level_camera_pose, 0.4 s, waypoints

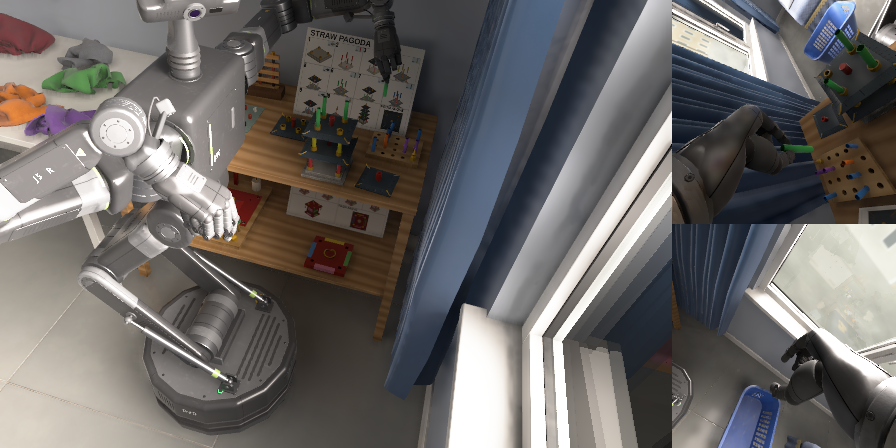R -159 597 572, 0 100 -1, 99 0 -16, 23, tips 15 20 125, 15 73 125, 7 44 74, -10 40 66, -22 39 59. L 210 708 1356, 34 94 -4, 14 -1 99, 1, tips 15 -34 124, 16 -56 126, 7 -44 65, -10 -43 57, -22 -41 52. Base. Camera 1757, 6 70 71, 100 -8 0
R460649393500600499599500484023t500500500i500500500m500500500r500500500l500500500 L552677589534594496514499599001t500500500i500500500m500500500r500500500l500500500 B500500500

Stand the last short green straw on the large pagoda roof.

R460649393500600500599499484023 L528673566534594493522500598000t501492498i501507497
